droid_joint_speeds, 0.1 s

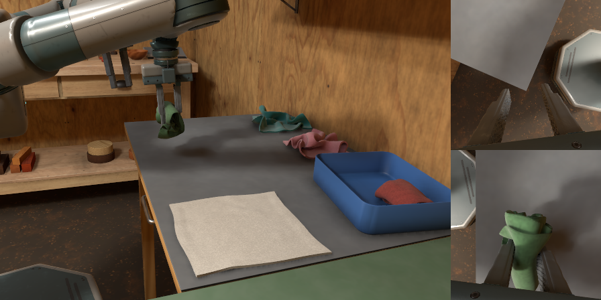R joints 114 40 -109 128 -81 77 9, 479 -172 887, 6 -2 -100, 97 -25 6, 30. L joints 106 53 -88 135 104 -79 13, 443 169 940, 9 -24 -97, -94 -34 0, 50. Torso joints 567. Base. Camera 76 -1135 1203, 48 80 -35, 86 -51 3

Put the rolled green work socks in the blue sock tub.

[0.17, 0.13, 0.08, -0.19, 0.13, 0.20, -0.26, 0.77, 0.00, 0.00, 0.00, 0.00, 0.00, 0.00, 0.00, 0.61, 0.000, 0.000, 0.000, 0.00]
